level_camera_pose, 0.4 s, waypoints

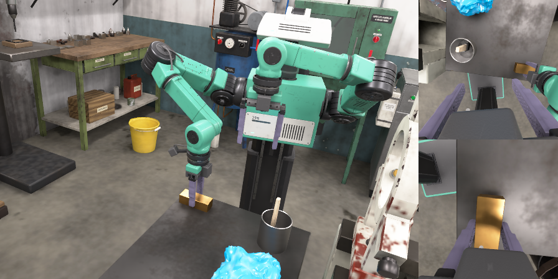R 12 623 890, 2 100 4, -43 4 -90, 41. L 159 367 801, 0 100 0, -98 0 20, 80. Camera 646, 4 42 91, 100 -9 0
R503656473502600504457504410041 L540592450500600500402500520080

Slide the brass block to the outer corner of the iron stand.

R503656473503600505458506410063
